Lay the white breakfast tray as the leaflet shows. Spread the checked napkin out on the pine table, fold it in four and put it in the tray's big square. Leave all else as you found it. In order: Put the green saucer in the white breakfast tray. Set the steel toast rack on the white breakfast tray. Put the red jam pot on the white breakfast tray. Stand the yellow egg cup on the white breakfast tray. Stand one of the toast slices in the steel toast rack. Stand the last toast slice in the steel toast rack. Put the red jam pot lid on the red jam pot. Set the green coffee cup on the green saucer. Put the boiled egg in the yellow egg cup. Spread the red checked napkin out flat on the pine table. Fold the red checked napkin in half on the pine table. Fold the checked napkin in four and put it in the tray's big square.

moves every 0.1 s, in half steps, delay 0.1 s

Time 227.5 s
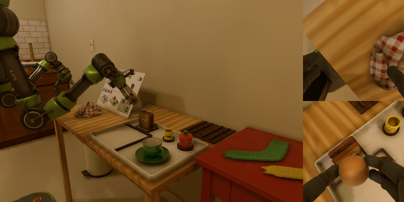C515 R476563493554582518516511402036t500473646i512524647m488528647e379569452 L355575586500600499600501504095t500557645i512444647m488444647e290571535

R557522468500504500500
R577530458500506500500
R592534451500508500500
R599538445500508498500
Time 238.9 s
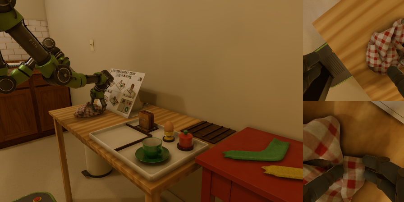C515 R409605574499600500597501477026t500478645i512521647m488521647e385532495 L355554586500600499600500504095t500557645i512444647m488444647e290550535

R521500492
R525498493
R525496491
R525492493
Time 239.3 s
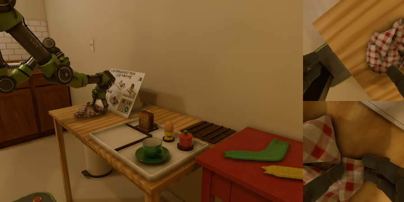C515 R413605573499600500597501476026t500478645i512521647m488521647e387532495 L355554586500600499600500504095t500557645i512444647m488444647e290550535

R523490491
R521488494
R517490494
hold
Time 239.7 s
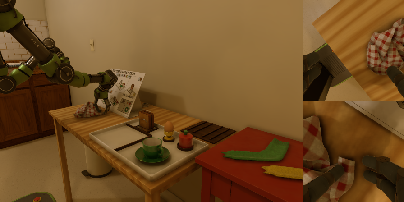C515 R416604572499600500597501476026t500478645i512521647m488521647e389531496 L355554586500600499600500504095t500557645i512444647m488444647e290550535

hold
hold
hold
R500488498500502500500t500494500i500506500m500506500
R498478498500506498500
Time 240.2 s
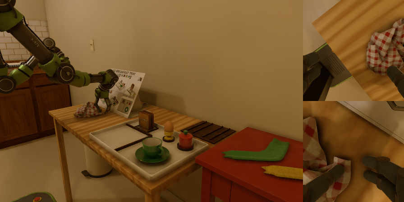C515 R417603572499600500597501477026t500478645i512521647m488521647e389530496 L355554586500600499600500504095t500557645i512444647m488444647e290550535

R496470499500514498500
R491470498500524498500
R487478498500534500500
R485486499500542500500
